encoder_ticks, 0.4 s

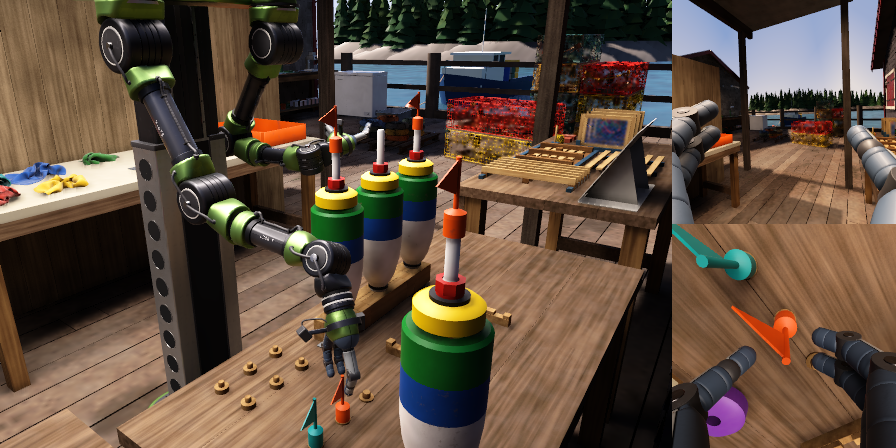R joints -3 24 61 -25 -53 -139, 670 -230 104, 0 0 -100, -87 49 0, 47, tips 0 -32 146, 12 31 147, -12 31 147. L joints 0 -42 135 -102 -74 161, 176 440 470, -39 84 38, 88 46 -12, 108, tips 0 63 145, 12 -62 147, -12 -62 146. Torso joints 677. Base. Camera 1193 -889 726, -59 73 -34, 78 63 -1
2018,2326,2740,1763,1450,472,47,0,-32,146,12,31,147,-12,31,147,2045,1568,3582,886,1202,3875,108,0,63,145,12,-62,147,-12,-62,146,677,0,0,2048

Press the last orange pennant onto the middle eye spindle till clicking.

2016,2351,2631,1729,1525,523,38,0,-27,146,12,26,147,-12,27,147,2045,1568,3582,886,1202,3874,108,0,64,145,12,-62,146,-12,-62,146,677,0,0,2048
